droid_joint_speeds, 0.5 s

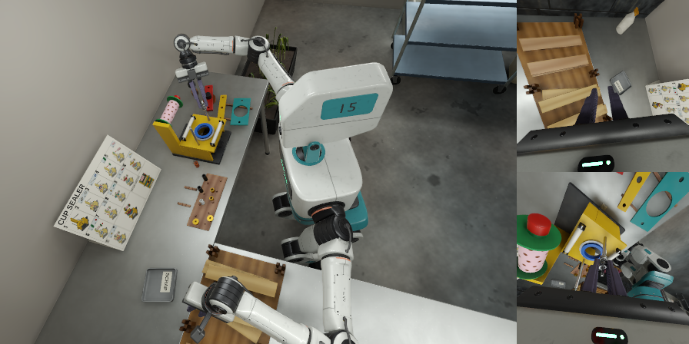R joints 122 73 -111 70 -54 106 -92, 422 -447 230, -5 50 -87, -100 -10 1, 18. L joints 130 74 -98 109 -87 90 -85, 484 378 307, 51 0 -86, 75 -50 44, 25. Torso joints 255. Base. Camera 231 449 1209, 1 -46 -89, -98 16 -9

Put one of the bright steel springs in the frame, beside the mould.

[-0.27, 0.10, -0.04, 0.12, -0.03, -0.30, -0.14, 1.00, 0.00, 0.00, 0.00, 0.00, 0.00, 0.00, 0.00, 0.80, 0.000, 0.000, 0.000, 0.000]
